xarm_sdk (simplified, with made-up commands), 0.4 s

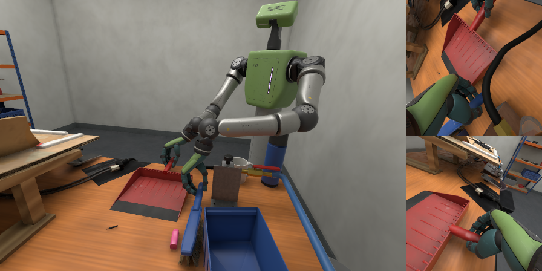R 652 -13 50, 26 27 -93, 73 -68 0, 17, tips 16 31 125, 21 62 125, 4 62 125, -12 62 122, -28 61 109. L 650 231 66, -11 46 -88, -68 61 40, 19, tips 15 -29 124, 21 -62 126, 4 -62 125, -12 -59 122, -28 -58 109. Camera 976 689 477, -55 -76 -34, -82 57 5
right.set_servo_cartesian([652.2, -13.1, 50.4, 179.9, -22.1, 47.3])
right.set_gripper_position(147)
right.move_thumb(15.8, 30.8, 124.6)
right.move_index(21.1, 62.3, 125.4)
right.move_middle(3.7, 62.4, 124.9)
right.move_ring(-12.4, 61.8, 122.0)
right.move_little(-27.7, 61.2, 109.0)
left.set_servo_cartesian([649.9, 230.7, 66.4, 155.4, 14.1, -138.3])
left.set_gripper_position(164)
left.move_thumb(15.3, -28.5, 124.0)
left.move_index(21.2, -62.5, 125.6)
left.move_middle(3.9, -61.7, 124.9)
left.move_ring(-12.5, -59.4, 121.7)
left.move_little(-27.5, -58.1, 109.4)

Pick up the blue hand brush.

right.set_servo_cartesian([672.9, -34.6, 51.7, 180.0, -21.5, 52.0])
right.set_gripper_position(11)
right.move_thumb(18.8, 64.8, 109.6)
right.move_index(20.2, 45.3, 118.4)
right.move_middle(4.7, 54.4, 121.9)
right.move_ring(-12.5, 56.7, 120.0)
right.move_little(-26.9, 59.8, 108.4)
left.set_servo_cartesian([687.8, 214.5, 66.8, 155.6, 14.5, -143.3])
left.set_gripper_position(13)
left.move_thumb(17.8, -61.9, 110.0)
left.move_index(20.3, -42.5, 117.6)
left.move_middle(4.3, -51.3, 121.0)
left.move_ring(-11.6, -53.5, 119.8)
left.move_little(-27.5, -57.1, 109.4)
